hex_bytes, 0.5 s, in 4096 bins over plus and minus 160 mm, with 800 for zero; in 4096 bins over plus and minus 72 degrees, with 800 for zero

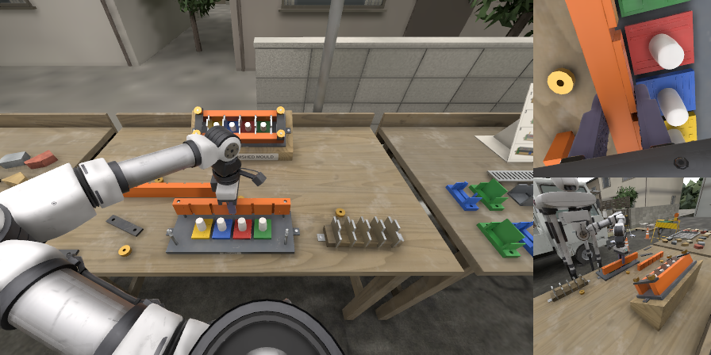R -100 498 379, -1 100 0, 0 0 -100, 24. Base. Head 0 45. Camera 571, 0 71 71, 100 0 0

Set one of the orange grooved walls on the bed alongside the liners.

80180088B800800800DDB800800800800800
